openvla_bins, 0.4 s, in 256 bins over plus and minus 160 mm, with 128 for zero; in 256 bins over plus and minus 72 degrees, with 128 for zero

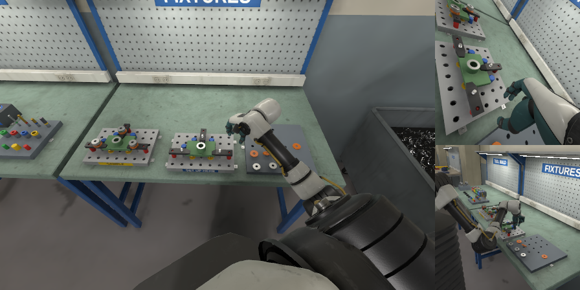R 77 -34 766, 0 64 77, -59 -62 51, 46, tips 15 17 124, 24 77 125, 6 77 126, -10 40 66, -22 39 60. Base. Head -30 50. Camera 1535, 0 -64 -77

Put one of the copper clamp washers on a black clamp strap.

180 147 119 128 155 161 121 128 128 128 128 128 128 128 128 128 128 128 128 128 128 128 128 128 128 128 128
